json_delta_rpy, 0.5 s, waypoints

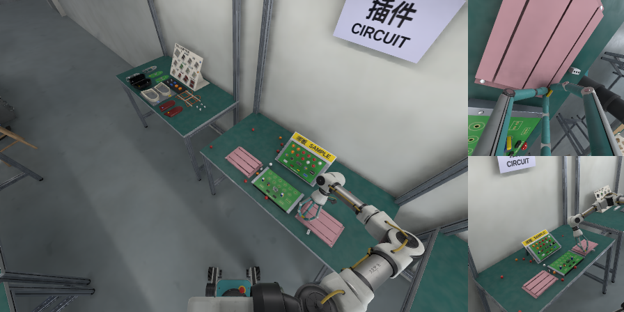R 438 -403 787, -32 33 -89, -64 62 46, 9, tips 0 -2 198, 14 8 198, -12 6 198. Base. Camera 74 -10 1882, 58 1 -81, 0 -100 -1

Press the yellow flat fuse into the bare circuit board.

{"arm": {"position": {"x": -0.1, "y": -0.7, "z": -2.6}, "rotation": {"roll": 0.3, "pitch": -0.6, "yaw": 0.5}, "grip": 0.00, "thumb": {"thumb_x": 0.0, "thumb_y": 8.6, "thumb_z": -3.5}, "index": {"index_x": -16.5, "index_y": -9.1, "index_z": -6.0}, "middle": {"middle_x": 15.6, "middle_y": -7.7, "middle_z": -6.1}}, "base": {"forward": -0.2, "left": -0.9, "turn_left": 0.0}}
